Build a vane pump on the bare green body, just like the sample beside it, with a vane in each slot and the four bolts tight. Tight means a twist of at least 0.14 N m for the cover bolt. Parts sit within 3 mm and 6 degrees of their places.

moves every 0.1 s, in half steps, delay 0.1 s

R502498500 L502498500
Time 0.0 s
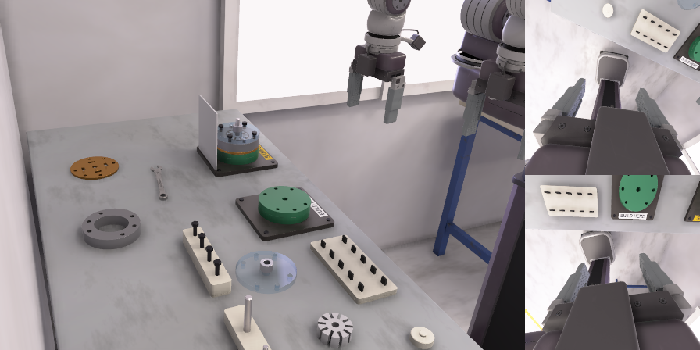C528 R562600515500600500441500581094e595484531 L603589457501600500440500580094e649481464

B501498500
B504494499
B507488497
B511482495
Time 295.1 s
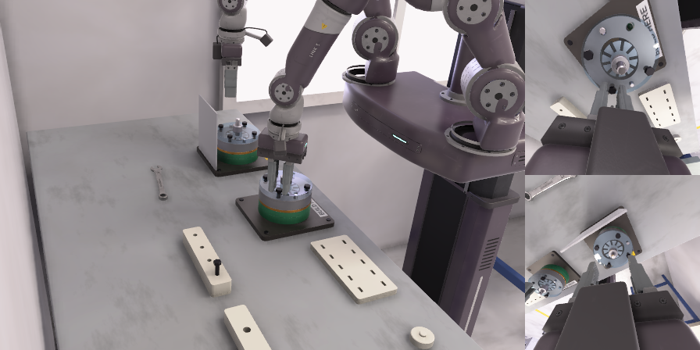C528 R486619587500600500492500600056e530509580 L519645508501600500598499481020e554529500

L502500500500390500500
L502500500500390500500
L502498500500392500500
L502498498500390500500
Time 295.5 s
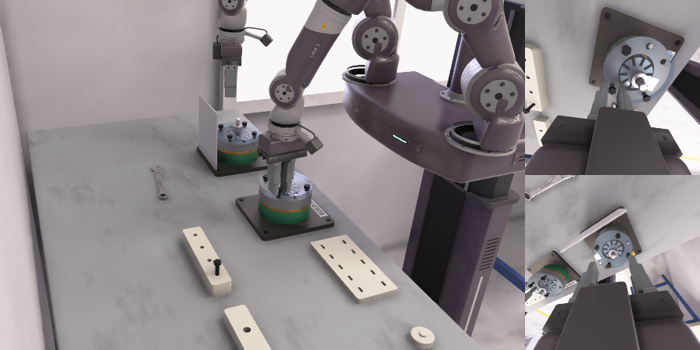C528 R486619587500600500492500600056e530509580 L519646508501600500581499559020e554529500

L504498497500390500500
L504498499502390500500
L502498500502390500500
L502498500500390500500
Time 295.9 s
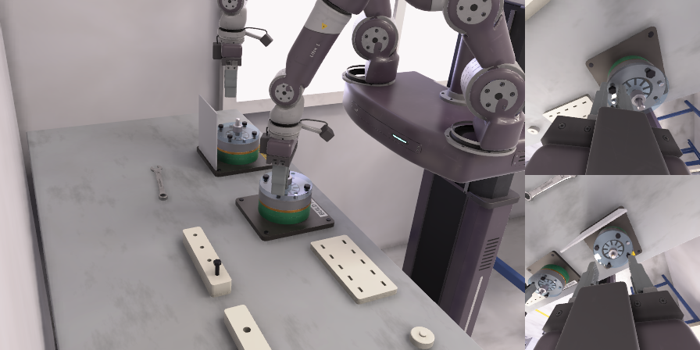C528 R486619587500600500492500600056e530509580 L519645508501600500511499599020e554529500

L502498500500390500500
L502498500500390500500
L502498500500390500500
L504500499500390500500
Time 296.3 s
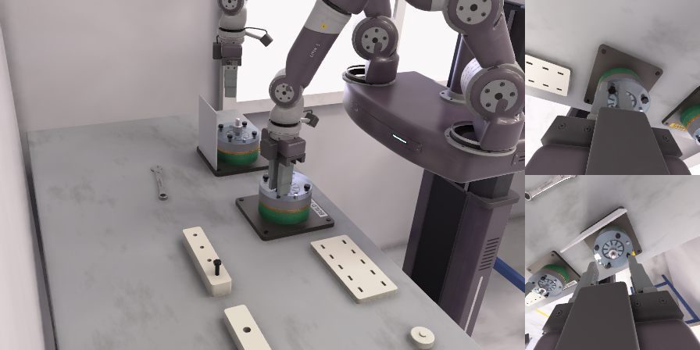C528 R486619588500600500492500600056e530509580 L519645508501600500434500575020e554529500

L504500499500388500500
L502498498500390500500
L502498498500390500500
L502498500500402500500
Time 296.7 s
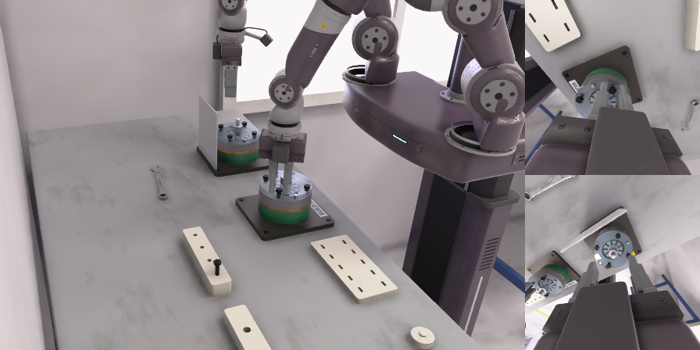C528 R486619587500600500492500600056e530509580 L519645508501600500400501503020e554529500

L504498499500426500500
L504498499500452500500
L502498500500480502500
hold
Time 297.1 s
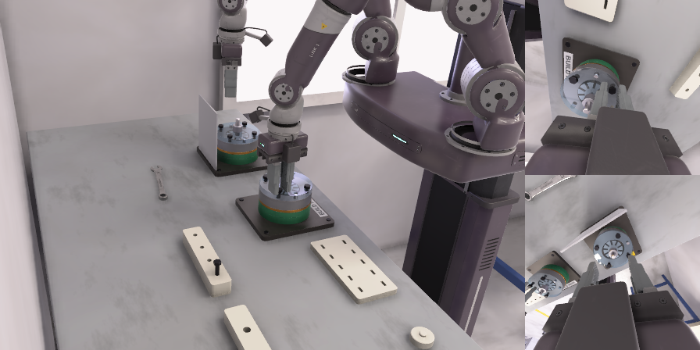C528 R486619587500600500492500600056e530509580 L519645508501600500415501448020e554529500

L502500500500500500500
hold
hold
L504498497500500500480
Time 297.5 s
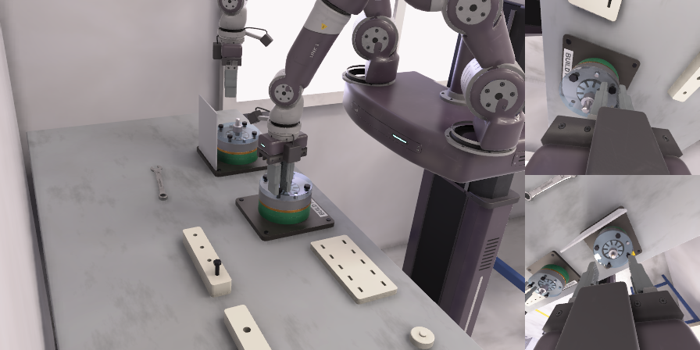C528 R486619587500600500492500600056e530509580 L519646508501600500416501446020e554529500

hold
hold
L502498500
hold
hold
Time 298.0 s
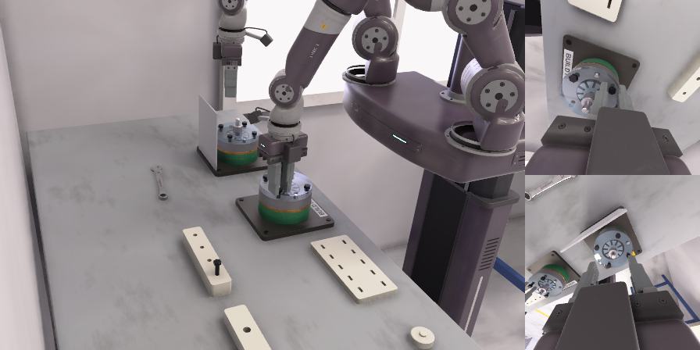C528 R486619587500600500492500600056e530509580 L519646508501600500416501446020e554529500

hold
hold
L502498500500514500500
L502498500500536502500
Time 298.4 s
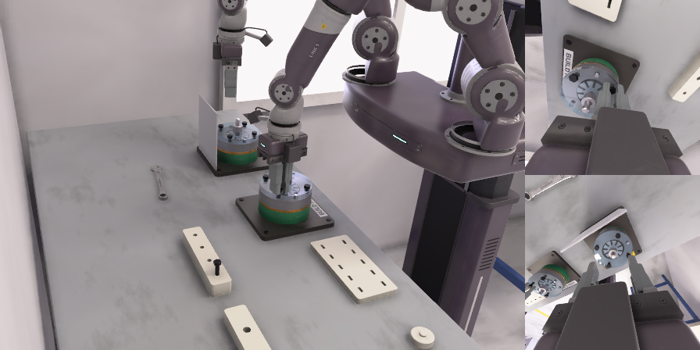C528 R486619587500600500492500600056e530509580 L519645508501600500415501447012e554529500

L502498500500560502500
L502498500500584500500
L502498500500598500500
L502498500500602500500
